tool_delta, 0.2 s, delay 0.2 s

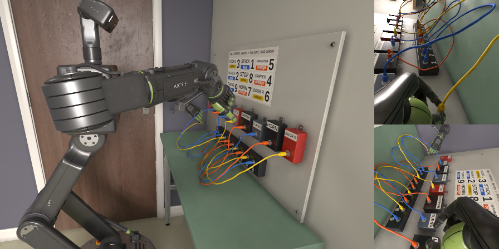R 152 170 662, 69 72 13, -9 -9 99, 12, tips 15 28 124, 15 65 125, 6 44 74, -10 40 66, -22 39 60. L 103 387 1353, 65 74 19, -32 5 95, 2, tips 14 -34 124, 16 -58 126, 6 -45 66, -10 -42 58, -22 -41 53. Base. Camera 497, 1 29 96, 100 -2 0

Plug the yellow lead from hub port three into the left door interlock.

R500500500500500500501t500500500i500500500m500500500r500500500l500500500 L457489439503506510498t500493498i501508497m500500500r500500499l500500500 B500500500
